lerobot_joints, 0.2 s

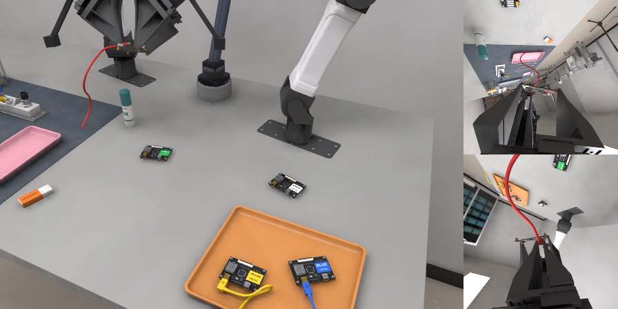R joints 34 -2 92 56 38 -86, 306 -2 252, -16 84 -51, -74 -45 -51, 10. L joints 58 -21 108 40 109 -24, 294 62 251, 67 -46 -58, 74 45 50, 65. Camera 781 602 531, -65 -45 -61, -57 82 0
{"right_j1.pos": 34.4, "right_j2.pos": -2.3, "right_j3.pos": 91.8, "right_j4.pos": 56.4, "right_j5.pos": 38.3, "right_j6.pos": -85.6, "right_grip.pos": 13, "left_j1.pos": 58.1, "left_j2.pos": -20.6, "left_j3.pos": 108.0, "left_j4.pos": 40.4, "left_j5.pos": 109.2, "left_j6.pos": -23.6, "left_grip.pos": 87}

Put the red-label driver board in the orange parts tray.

{"right_j1.pos": 34.4, "right_j2.pos": -1.7, "right_j3.pos": 93.1, "right_j4.pos": 54.5, "right_j5.pos": 38.4, "right_j6.pos": -85.6, "right_grip.pos": 0, "left_j1.pos": 58.1, "left_j2.pos": -20.6, "left_j3.pos": 108.3, "left_j4.pos": 40.4, "left_j5.pos": 109.5, "left_j6.pos": -23.6, "left_grip.pos": 72}
